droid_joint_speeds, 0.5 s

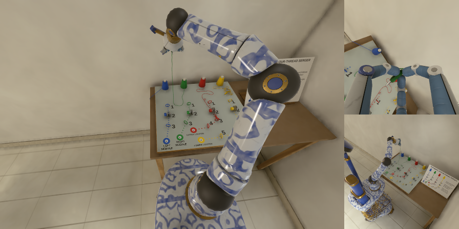R joints 46 36 90 83 107 -57 -75, 679 72 1148, 78 0 -62, 35 -83 44, 9, tips 0 -13 132, 9 5 131, -12 6 132. Torso joints 412. Base. Head -6 51. Camera 15 143 1430, 62 -7 -78, -11 -99 0

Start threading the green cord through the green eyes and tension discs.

[0.39, -0.09, 0.16, 0.42, -0.46, 0.65, 0.19, 0.96, 0.000, 0.000, 0.000, 0.000, 0.000, 0.000, 0.000, 0.000, 0.000, 0.000, 0.000, 0.000, 0.000, 0.00, 0.00]
